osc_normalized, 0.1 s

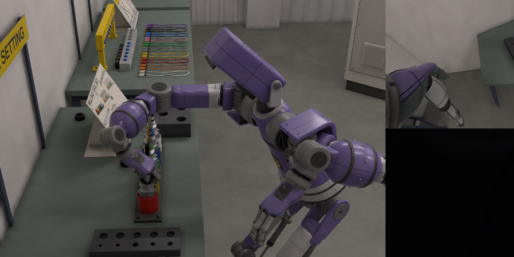R 486 -153 159, -12 -35 -93, -71 69 -17, 44, tips 16 19 124, 24 77 125, 6 78 125, -10 41 63. L 335 429 322, 0 0 -100, -99 -17 0, 96, tips 15 12 123, 21 -106 124, 4 -106 125, -13 -107 122. Base. Camera 923 1281 1217, -34 -79 -50, -91 40 -1

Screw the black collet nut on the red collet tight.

[0.000, -0.005, -0.007, 0.000, 0.000, -0.113, 0.40, 0.000, 0.000, 0.000, 0.000, 0.000, 0.000, 0.000, 0.000, 0.000, 0.000, 0.000, 0.000, 0.000, 0.000, 0.000, 0.000, 0.000, 0.000, -1.00, 0.000, 0.000, 0.000, 0.000, 0.000, 0.000, 0.000, 0.000, 0.000, 0.000, 0.000, 0.000, 0.000, 0.000, 0.000]
